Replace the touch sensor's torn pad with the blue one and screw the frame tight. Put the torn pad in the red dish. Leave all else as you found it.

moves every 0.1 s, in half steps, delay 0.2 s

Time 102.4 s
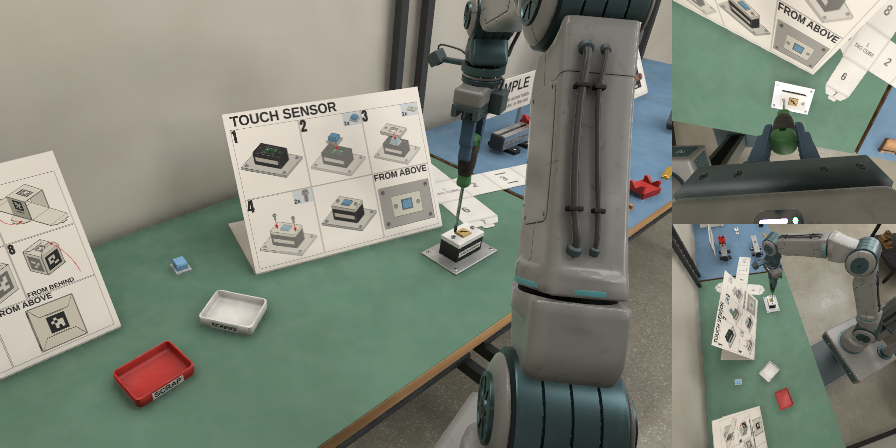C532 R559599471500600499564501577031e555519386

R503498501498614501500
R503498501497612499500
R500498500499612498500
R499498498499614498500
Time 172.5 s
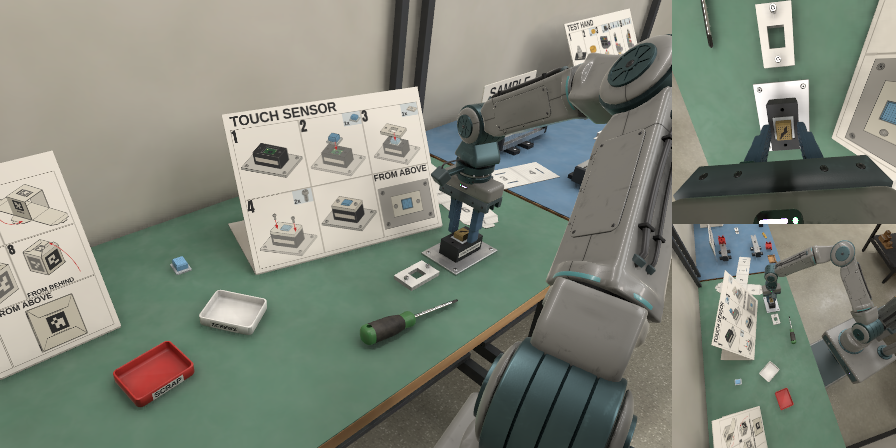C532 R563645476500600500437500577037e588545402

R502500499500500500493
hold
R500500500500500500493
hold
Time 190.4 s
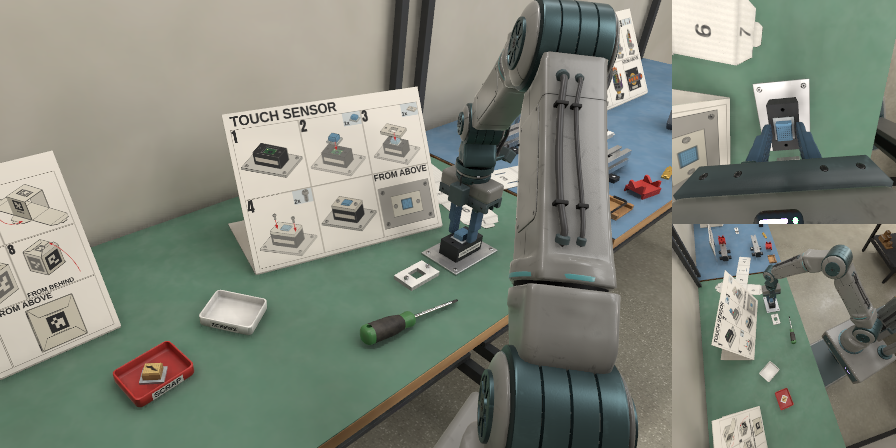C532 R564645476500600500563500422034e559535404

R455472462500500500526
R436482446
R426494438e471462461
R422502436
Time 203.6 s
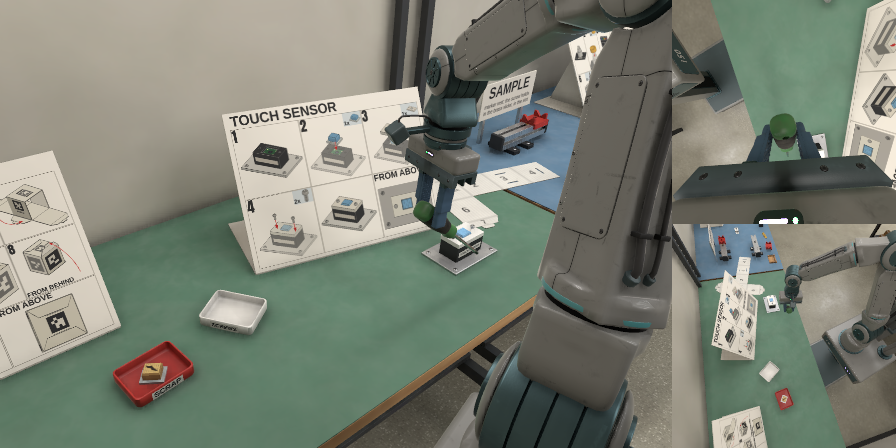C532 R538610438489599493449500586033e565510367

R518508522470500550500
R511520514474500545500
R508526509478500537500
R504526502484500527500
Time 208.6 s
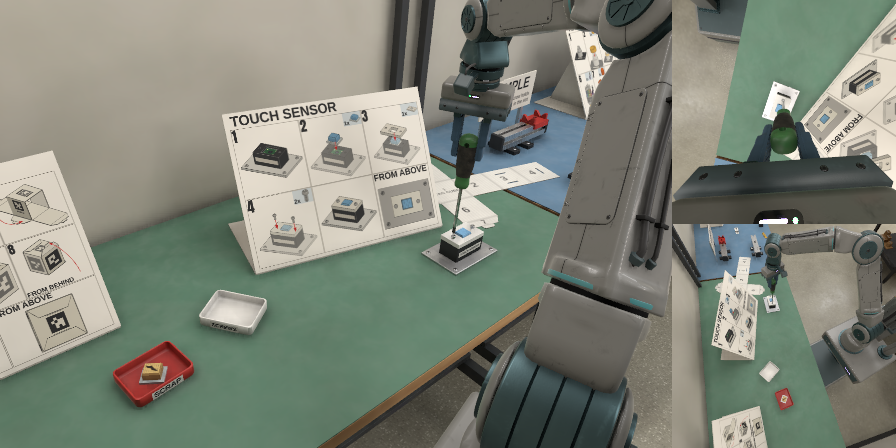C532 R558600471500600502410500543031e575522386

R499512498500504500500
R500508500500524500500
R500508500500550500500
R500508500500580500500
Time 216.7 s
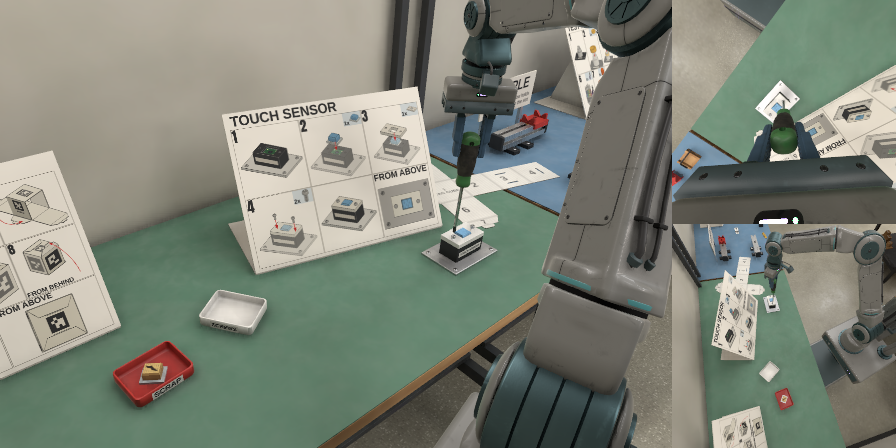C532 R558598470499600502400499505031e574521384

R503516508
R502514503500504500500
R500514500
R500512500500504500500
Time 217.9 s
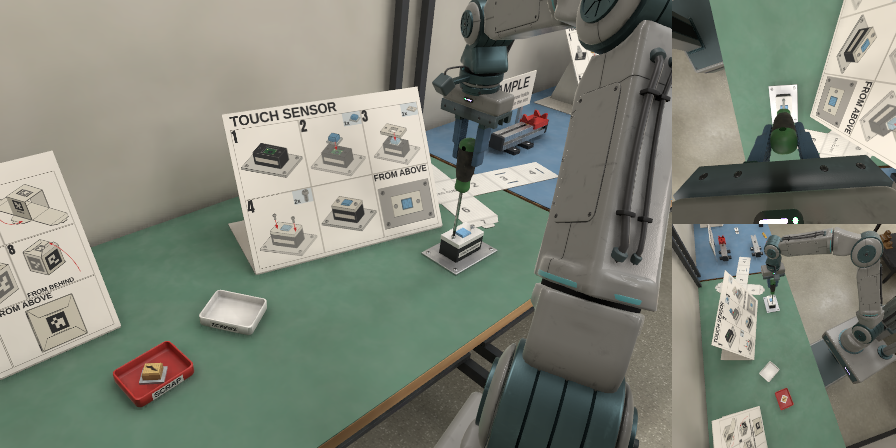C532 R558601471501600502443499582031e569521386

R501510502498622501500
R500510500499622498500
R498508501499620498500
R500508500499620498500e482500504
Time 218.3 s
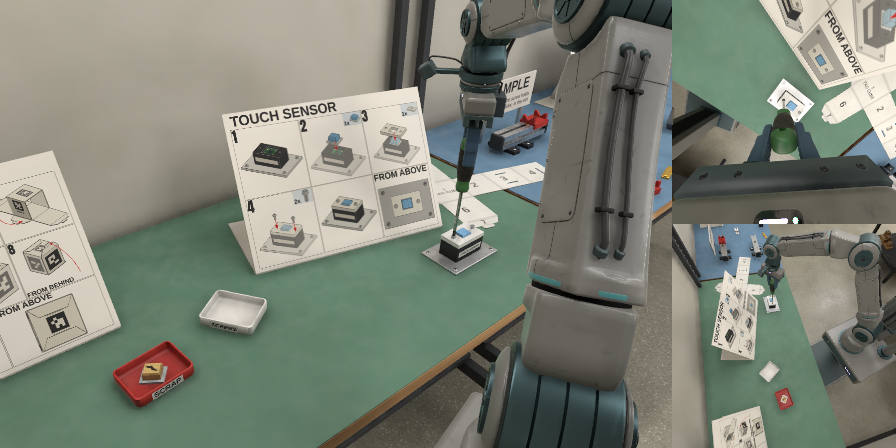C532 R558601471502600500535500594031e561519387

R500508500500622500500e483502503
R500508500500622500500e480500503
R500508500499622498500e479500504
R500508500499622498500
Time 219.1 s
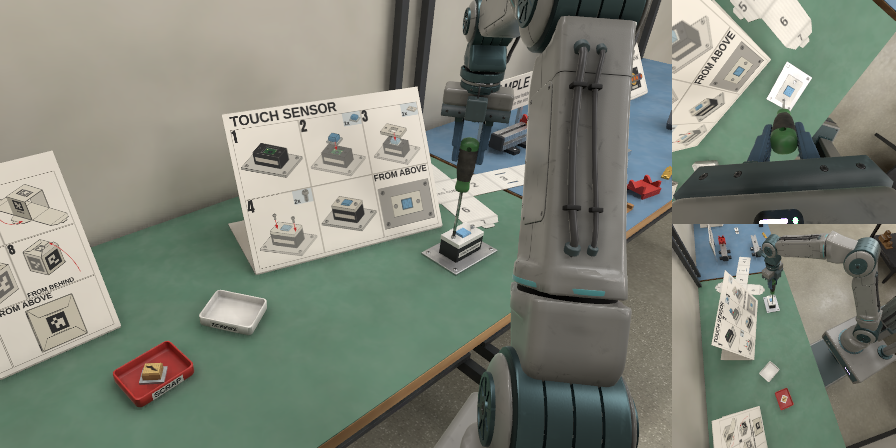C532 R558601471499600498593500463031e554519387

R500508500499622498500
R500508500499622498500
R500508500499622498500
R500508500499622498500
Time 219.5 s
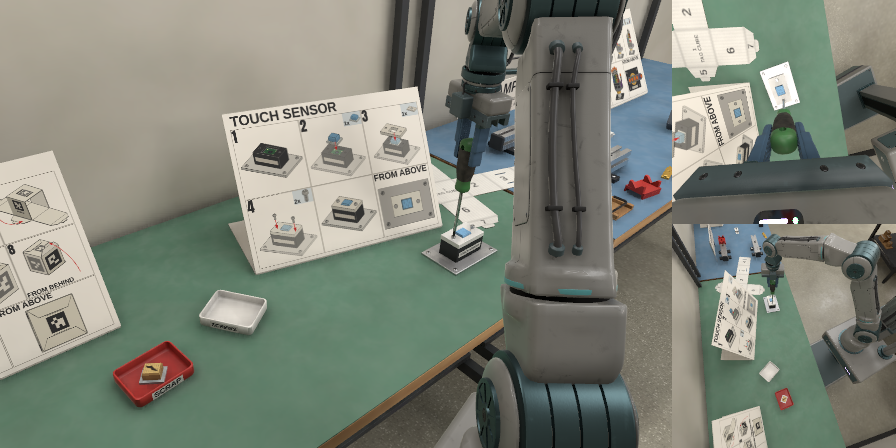C532 R558601471498600499534500406031e549519387

R501508502497622499500e482502502
R500508500497622499500
R502508499500622500500
R500508500499620498500
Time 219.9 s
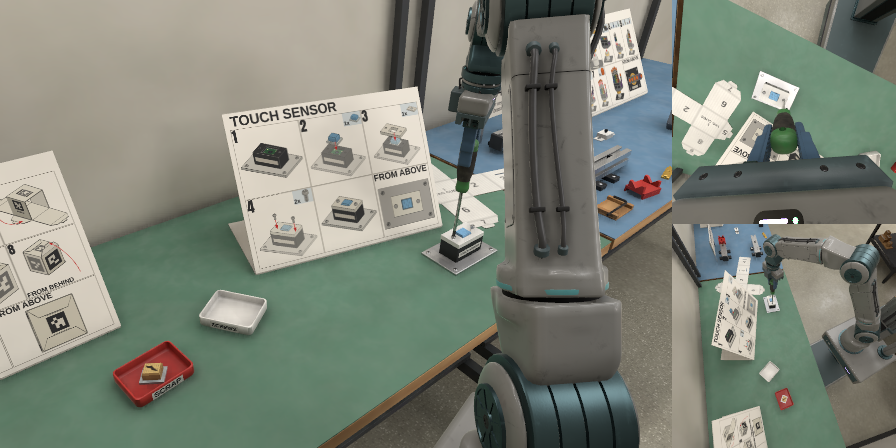C532 R558601471498600501451500413031e544519387

R500508500497618499500
R500508500497612499500
R499508498499588498500
R499508498499560498500
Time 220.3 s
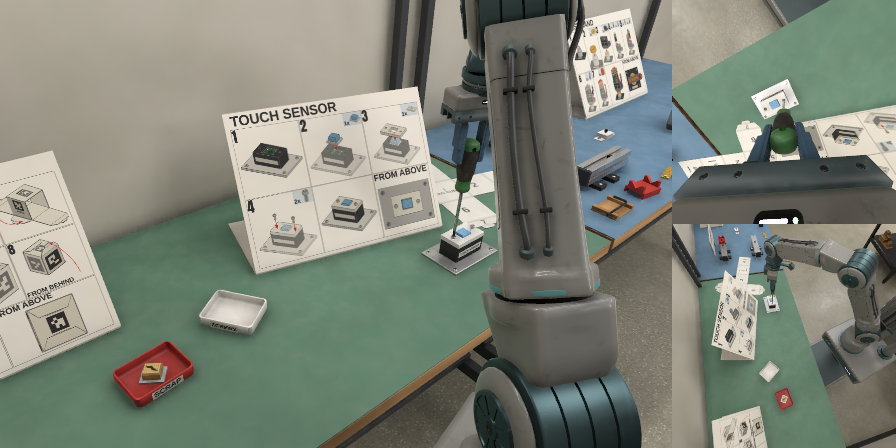C532 R558601471499600502403499477031e539519387

R500508500500532500500
hold
hold
hold
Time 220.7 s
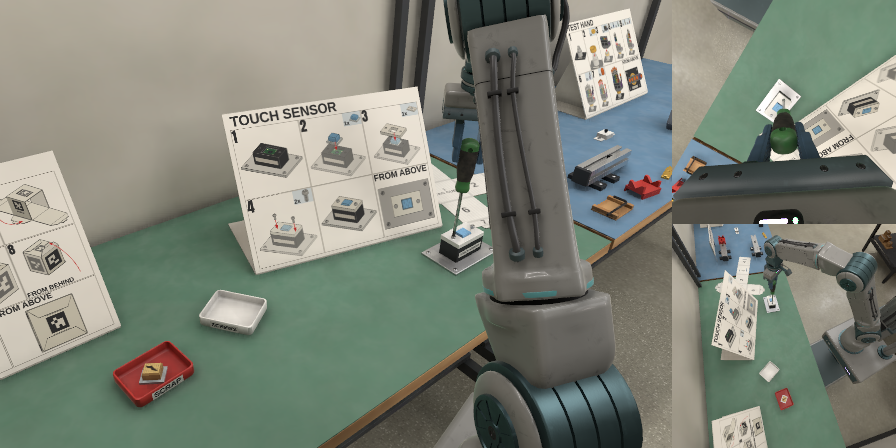C532 R558601471500600503401499514031e536520388

R500498500499494498500
R500490500500484500500
R500488500500462500500
R499492498500440500500
R500498500500414500500
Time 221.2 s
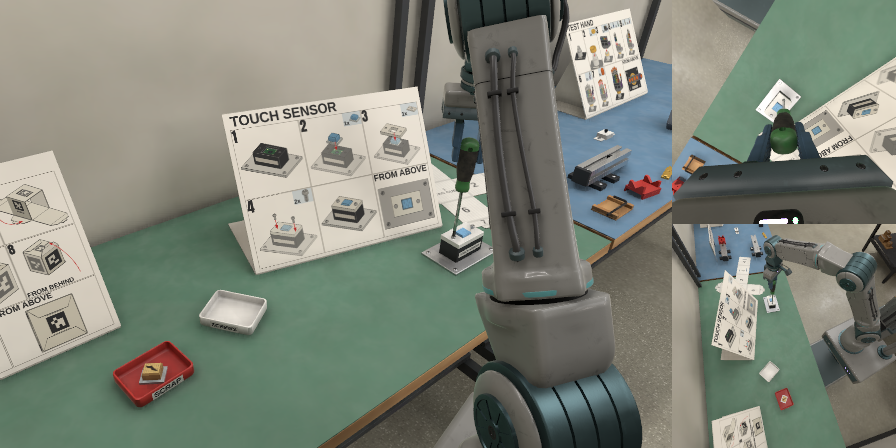C532 R558601471500600502400500510031e536520387

R498498501501394502500
R502496499501384502500e533496496
R501498497501380502500
R499498498500380500500
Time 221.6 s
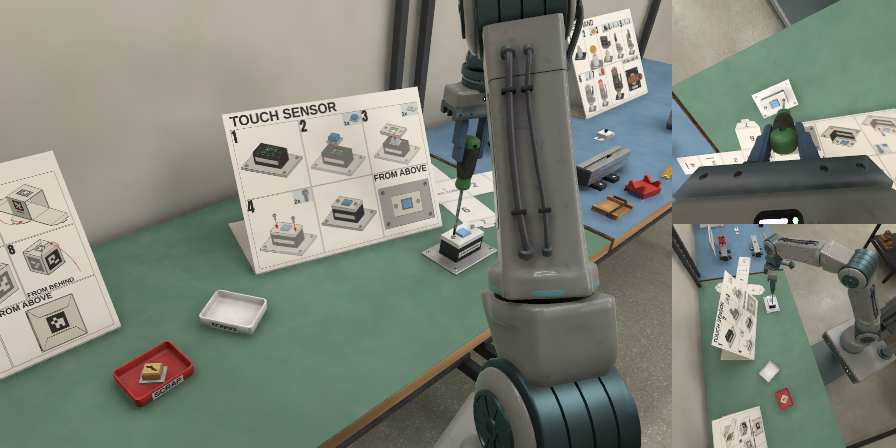C532 R558600471499600502411500455031e540519387

R499498498500380500500
R499498498501380502500
R501498497501380502500
R502498499501380502500
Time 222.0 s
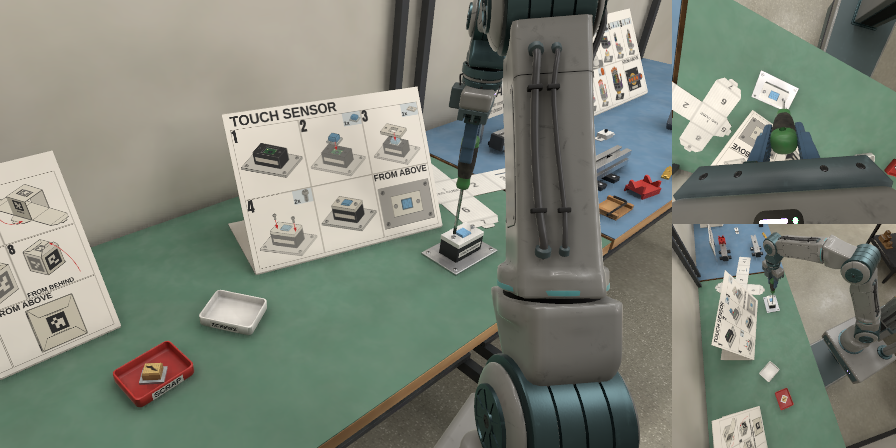C532 R558599471498600500475499403031e545519387

R500498500500380500500
R500500500500380500500e526500500
R499498498503380501500
R499498498501380502500
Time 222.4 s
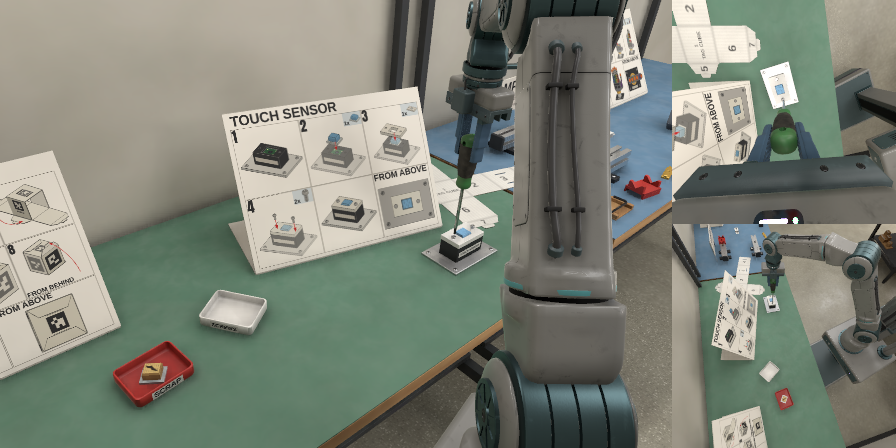C532 R558599471498600498556499417031e549519387

R499498498500380500500
R500500500500380500500
R502498499501380502500
R502498499501380502500
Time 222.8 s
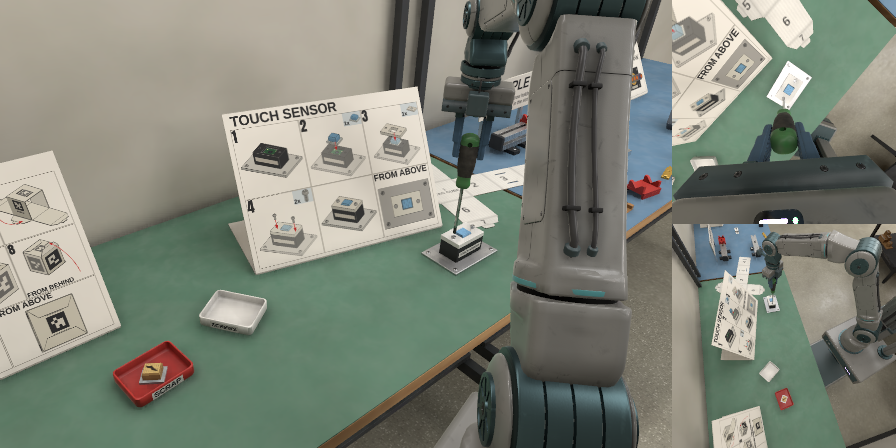C532 R558599470500600498599500487031e554518386

R500498500502380499500
R499498498502380499500
R499498498500380500500e527500495
R500498500500380500500
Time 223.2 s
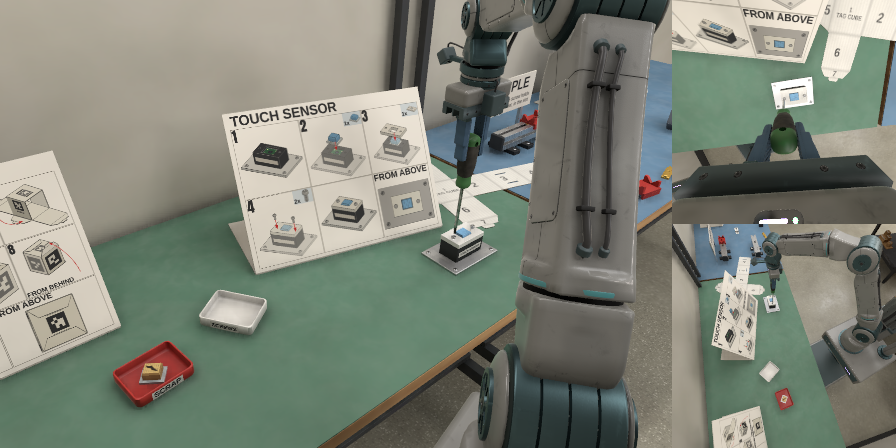C532 R558599471502600499568499574031e558518385

R500500500501380502500
R499498498501380502500
R501498497500380500500
R500498500500380500500
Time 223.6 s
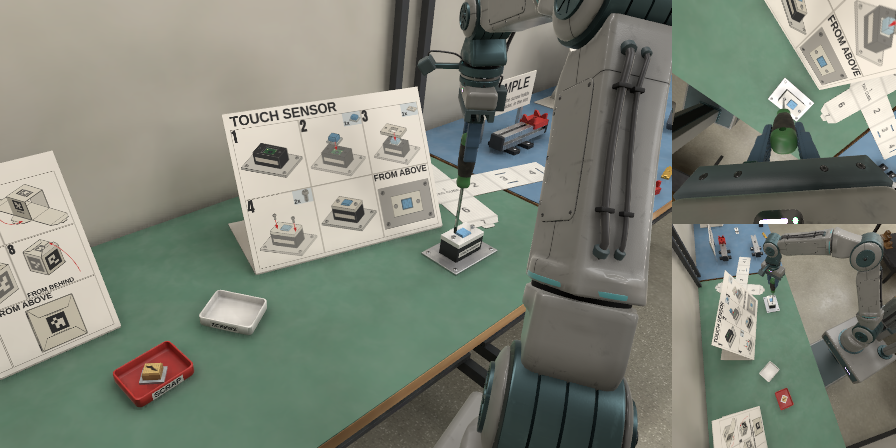C532 R558599470502600500500500600031e563518385

R500498500500380500500
R499498498501382502500
R499498498501390502500e534510498
R500500500501414502500
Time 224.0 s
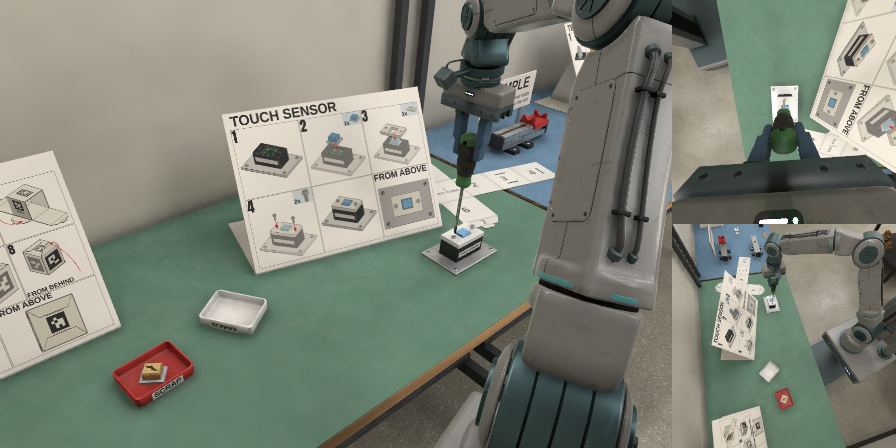C532 R558598470501600502425500566031e568519384

R500500500500442500500
R500500500500470500500
R500498500
hold
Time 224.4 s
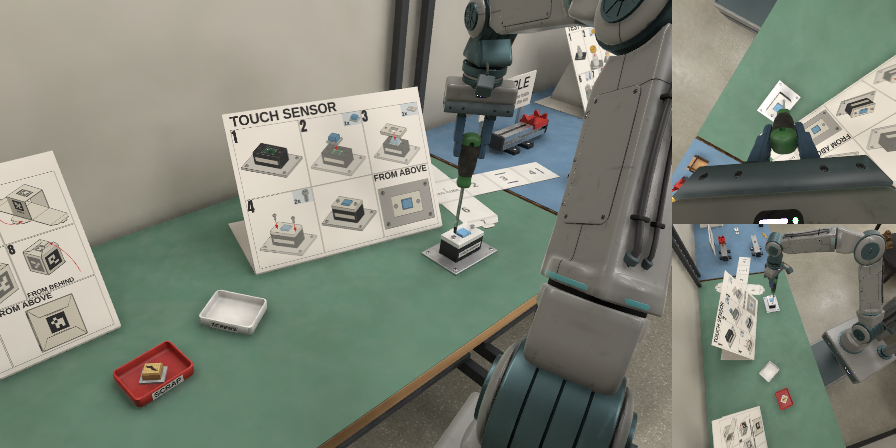C532 R558598470500600502400499510031e573521384

hold
hold
R499502503500506500500
R499506506500512500500
R500508507500514500500
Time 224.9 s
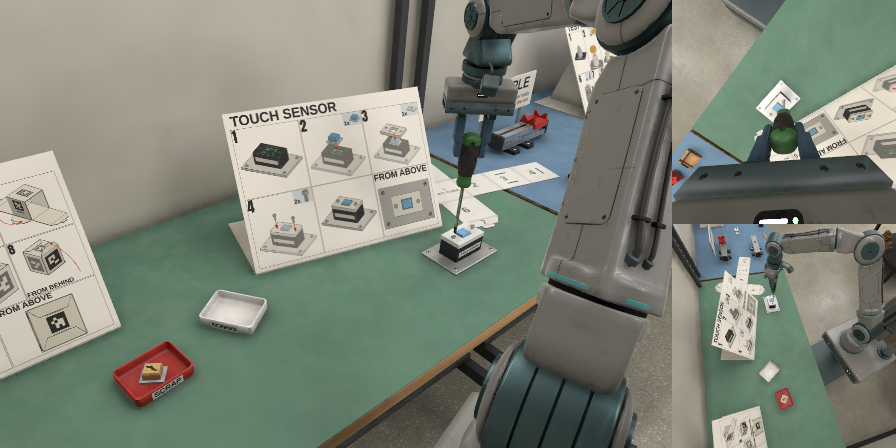C532 R558598470500600502400499505031e573521384

R500508504500514500500
R499508503
R498510501
R500512500
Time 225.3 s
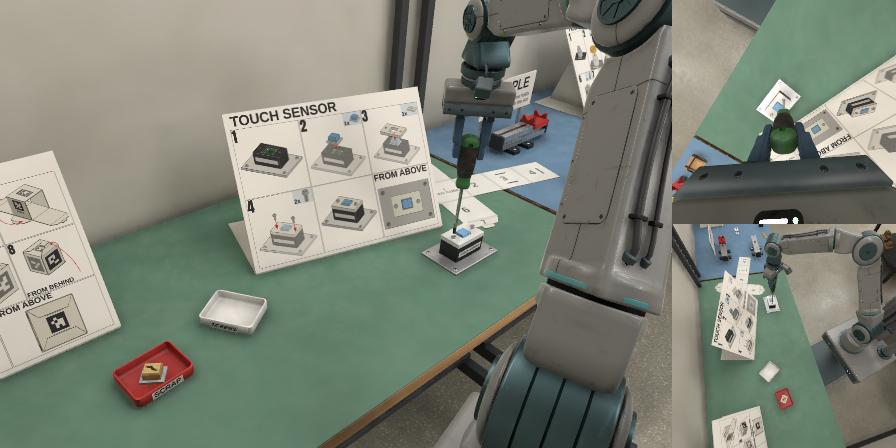C532 R558600471500600502401499514031e573522385

R502512499500504500500
R500508500500526500500
R500508500500554500500
R500508500499586498500
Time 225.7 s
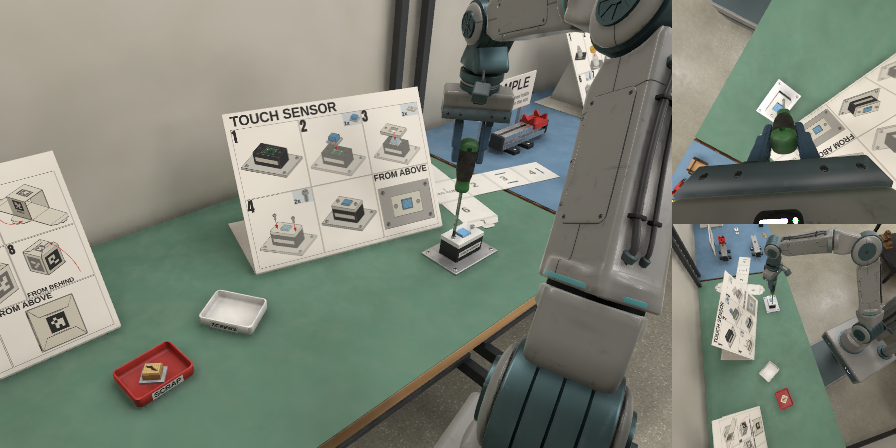C532 R558601471500600502401499516031e573522386

R500508500499608498500
R500508500499618498500
R500508500500620500500
R500508500500620500500
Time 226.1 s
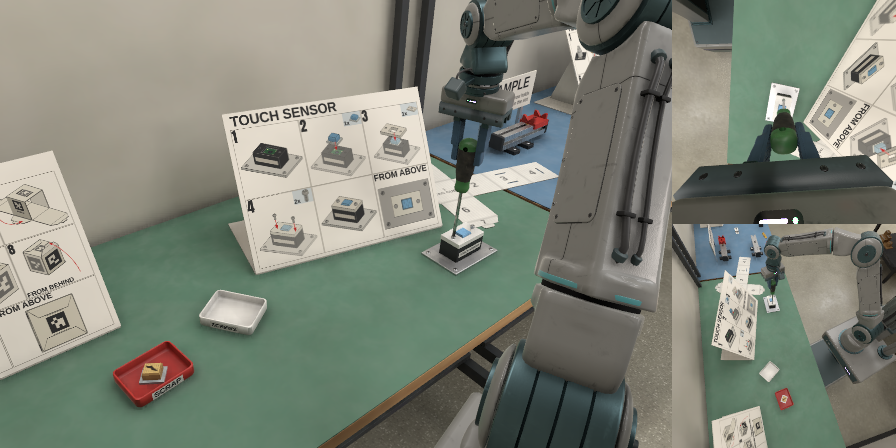C532 R558601471501600502423500564031e568521386

R500508500500620500500
R498506501499620498500e481500507
R500506500500622500500
R500506500498622501500
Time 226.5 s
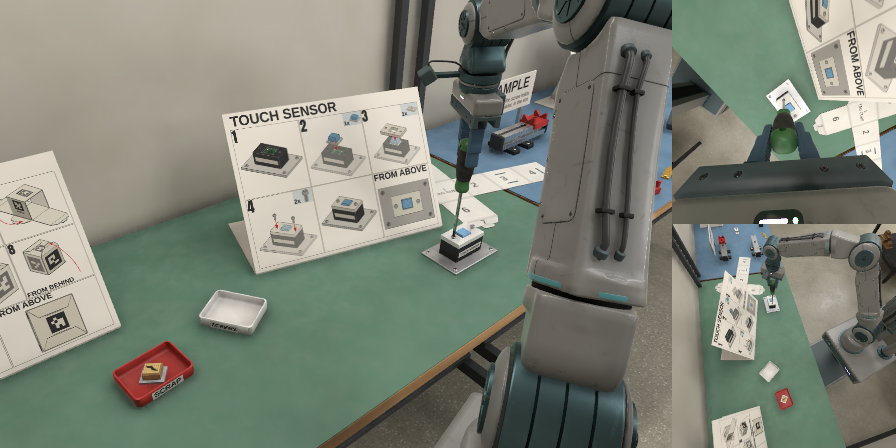C532 R558601471502600501496499600031e562519386

R500506500500622500500
R498506501499620498500
R500506500500620500500
R500506500500620500500
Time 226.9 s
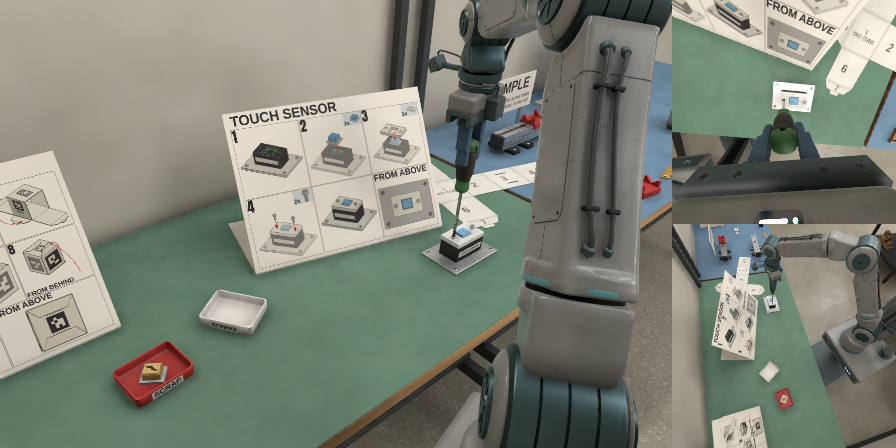C532 R558601471502600499573500569031e558519387

R500506500500622500500
R498506501499622498500
R498506501500620500500
R500506500500620500500
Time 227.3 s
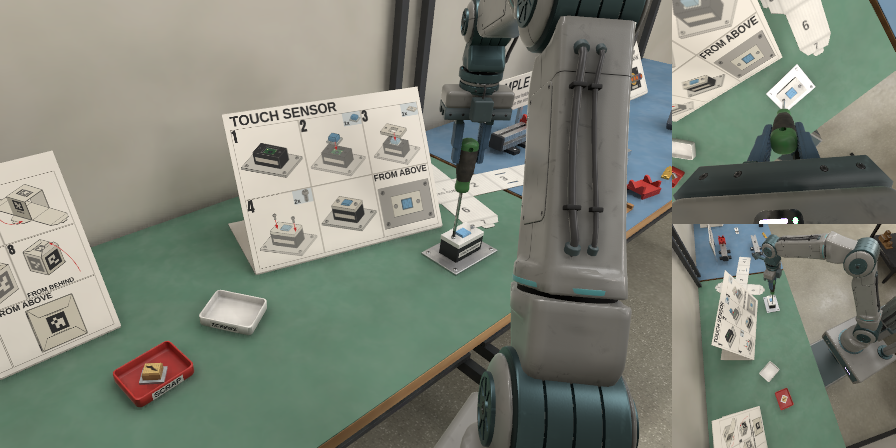C532 R558601471500600498600500492031e553519388

R500506500500620500500e486500500
R500506500498622501500
R500506500498622501500
R498506501499620498500
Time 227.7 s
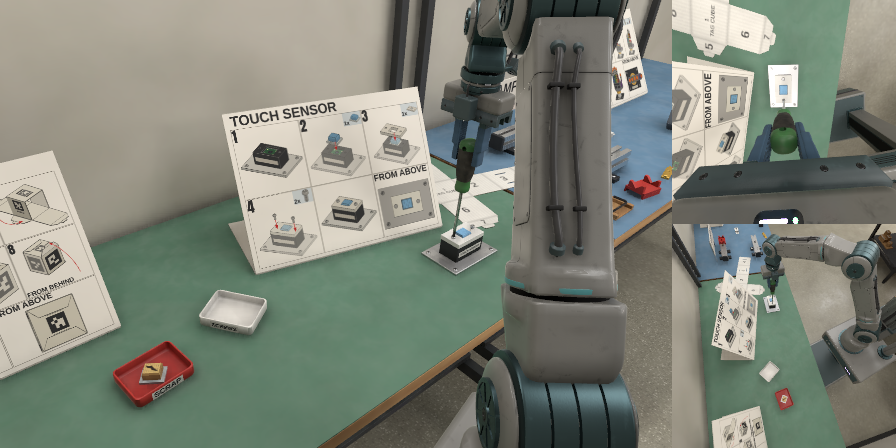C532 R558601471499600499560500420031e549519388

R498506501499620498500
R498506501499620498500
R500506500500622500500
R500506500500622500500
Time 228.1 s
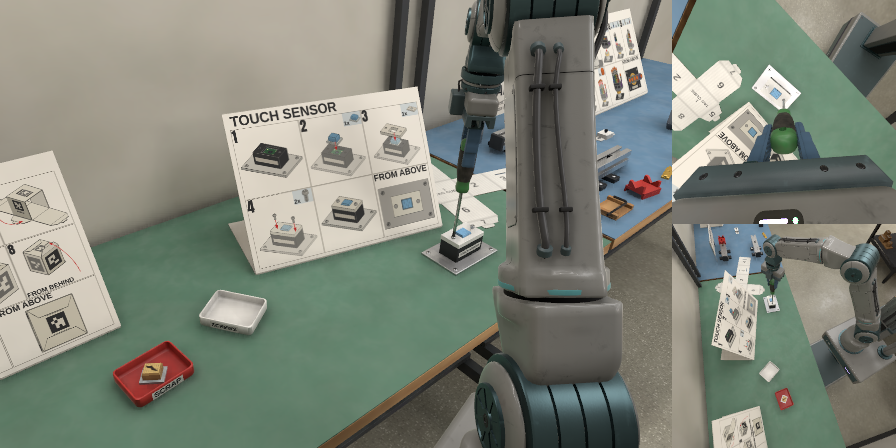C532 R558601471498600500480500402031e544519387

R500506500500620500500
R500506500498618501500
R498506501497612499500e479506504
R498506501499588498500
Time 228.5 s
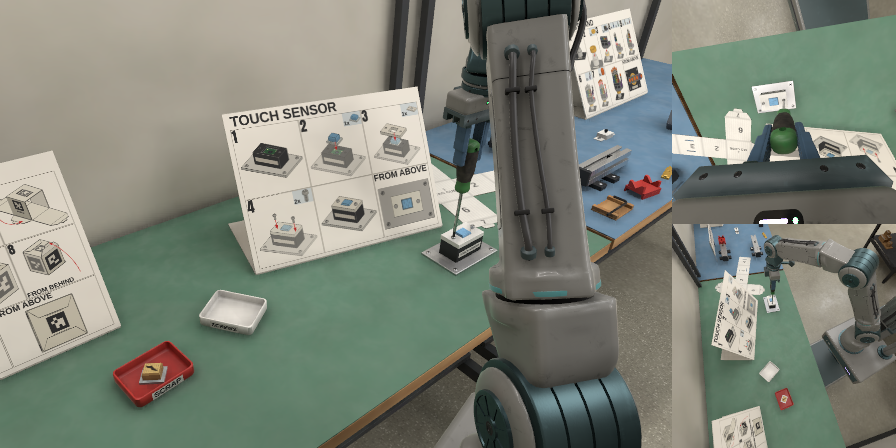C532 R558601471499600502414500450031e539519387

R499506498500558500500
R500506500500530500500
hold
hold
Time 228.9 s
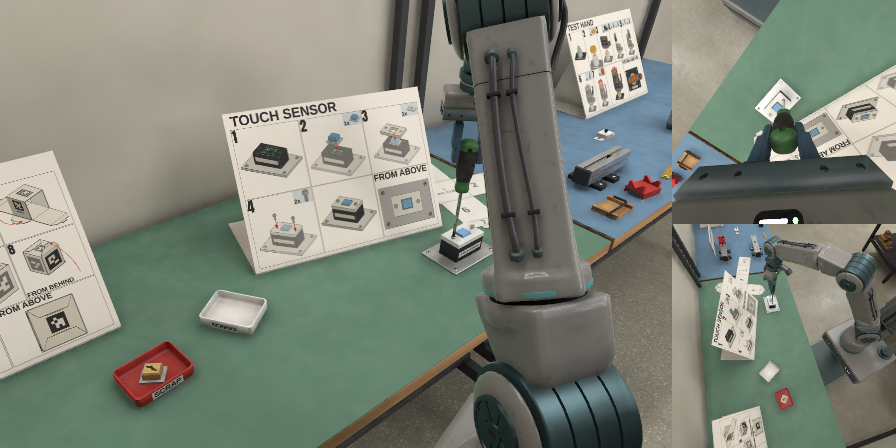C532 R558601471500600503400500509031e535520388

hold
R500496500501494502500
R500488500501484502500
R500486500501466502500
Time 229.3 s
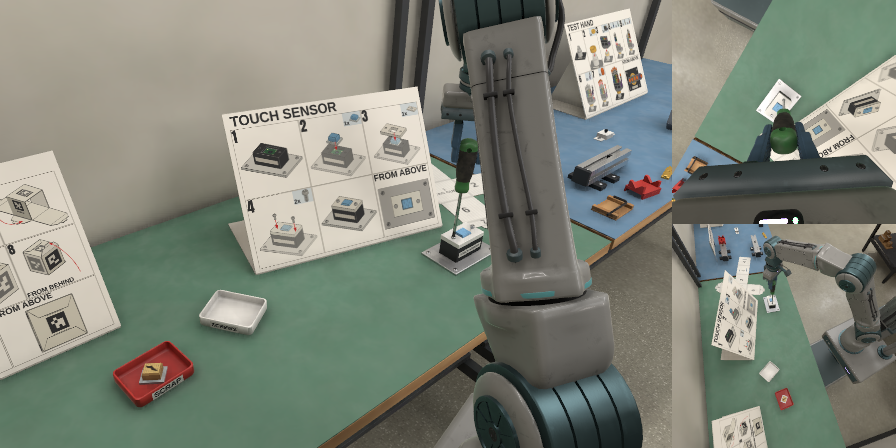C532 R558601471501600502401500514031e535520388

R499490498500446500500
R500496500500420500500
R500498500500400500500
R500498500501390502500
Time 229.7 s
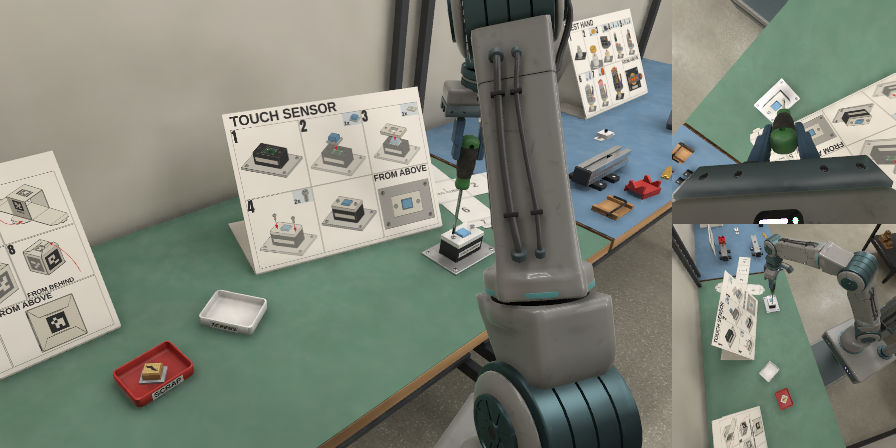C532 R558599471500600502400500491031e537520387

R497498499501388502500
R497498499501386502500
R497498499500386500500
R500498500500386500500
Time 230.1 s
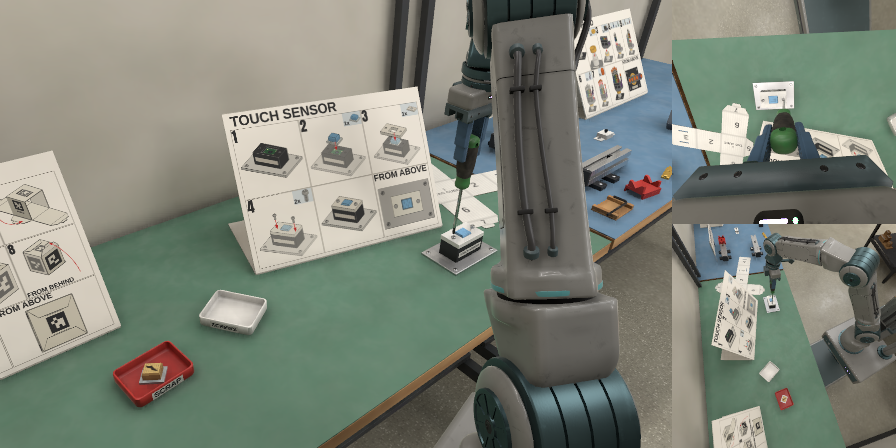C532 R558599471498600501432500426031e541519387

R500498500501386502500
R500498500501386502500
R497496499501388502500
R497496499500388500500e525500499
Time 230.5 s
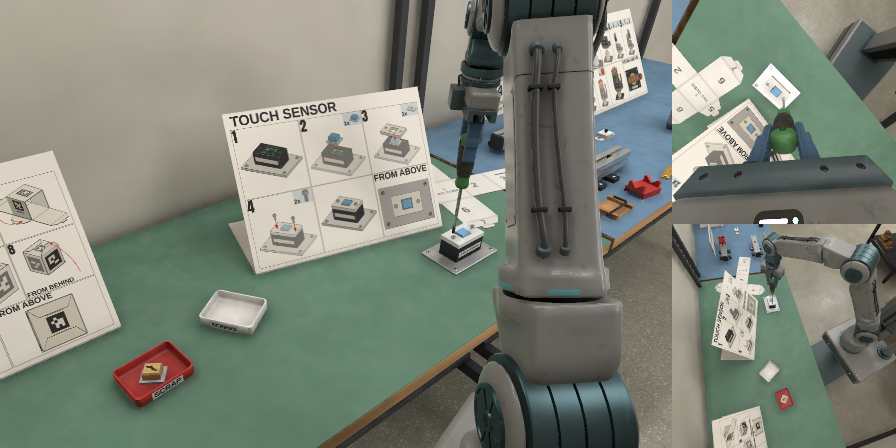C532 R558599471498600499506499400031e545519387

R500498500502386499500
R500498500501386502500
R497498499501386502500
R498498501500386500500
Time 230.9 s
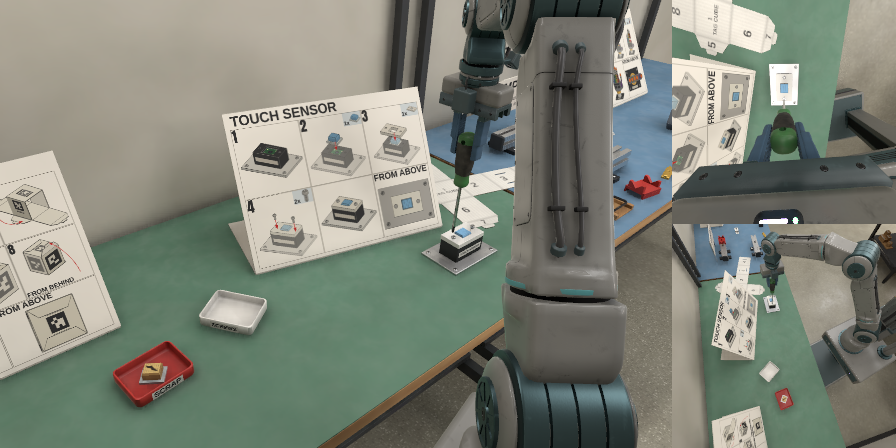C532 R557599471499600498576500435031e550519387

R500498500500386500500
R500498500500386500500
R500498500501388502500
R499498498503388501500
